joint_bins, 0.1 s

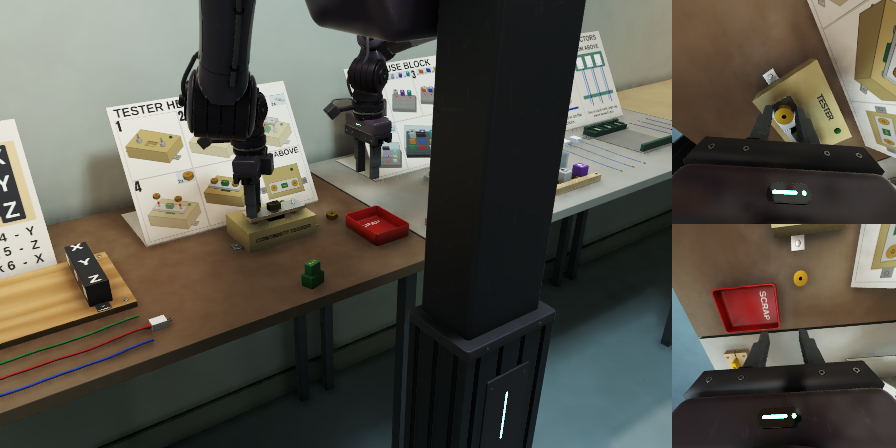R joints 40 39 -66 79 -70 -34 26, 444 -214 117, 0 0 -100, 100 -1 0, 42. L joints 19 0 -26 61 -35 -75 111, 481 48 81, 0 0 -100, 79 -61 0, 33. Torso joints 944. Base. Camera -576 530 602, 75 -49 -44, -55 -84 -1

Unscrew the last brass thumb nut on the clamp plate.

128 128 128 128 128 128 128 98 134 131 121 124 113 134 105 92 128 128 128 128
